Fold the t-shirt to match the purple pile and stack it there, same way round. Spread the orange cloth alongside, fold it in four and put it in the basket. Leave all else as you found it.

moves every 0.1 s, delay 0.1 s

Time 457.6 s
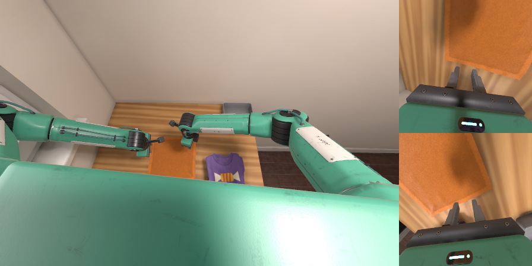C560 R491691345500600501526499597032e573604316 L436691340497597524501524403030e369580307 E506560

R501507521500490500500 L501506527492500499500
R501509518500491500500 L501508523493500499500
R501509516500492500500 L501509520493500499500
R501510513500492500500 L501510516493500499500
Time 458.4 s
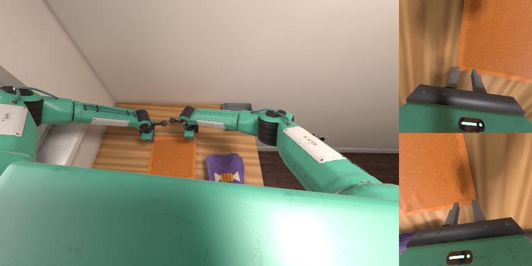C560 R491700358500600500502500600032e563605315 L437700356499600504502504400030e380582317 E506560

R501508502500495500500 L501507501496500499500
R501504500 L501504500
hold
hold
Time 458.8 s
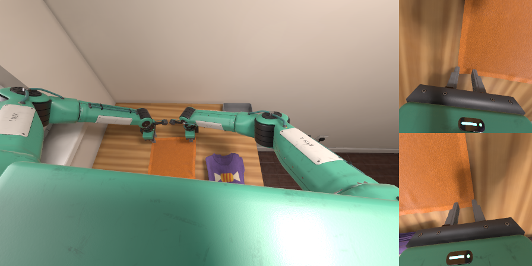C560 R491703359500600500497500600032e561606314 L437703357501600500502500400030e382583318 E506560

hold
R501501499 L500500499
R501503499 L500503498
R501504499 L500504498
R501504499 L499504498500500501500
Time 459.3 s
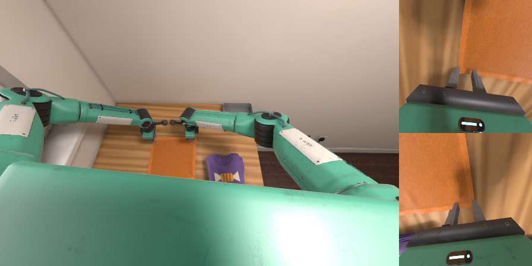C560 R491704359500600500497500600032e560606314 L436704357501600500502500400030e382584318 E506560

R500504499 L499504498
R500504499 L500505498
R501505499 L500505498500499500500
R501505499 L500504498
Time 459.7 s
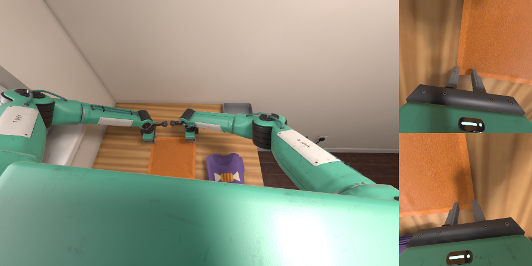C560 R491706359500600500497500600032e559607313 L436706357500600500503500400030e383585318 E506560

R501504499 L500504498
R501504499 L500504498e505502503
R501504499 L500504499
R501503499 L500502500
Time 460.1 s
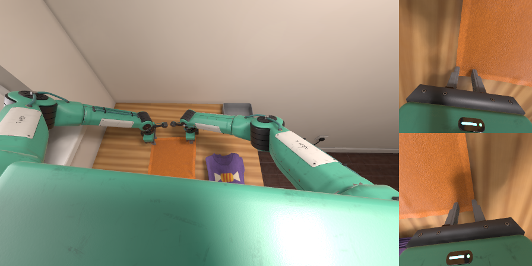C560 R491709359500600500497500600032e557609312 L435709356500600500503500400030e384586318 E506560

R501502499 L500502499
R500502499 L501502499
R500502499 L501502499
R501502499500499500497 L501502499
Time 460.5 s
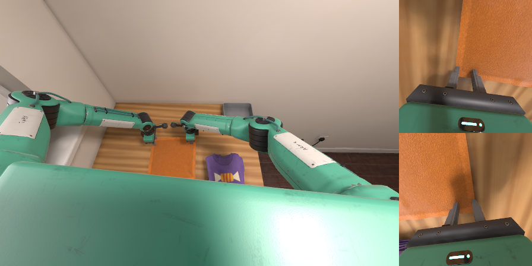C560 R491710359500600500497500600032e556609312 L435710356500600500503500400030e385587318 E506560

R501503499 L501502499
R501499499500500500500 L501499499
hold
hold
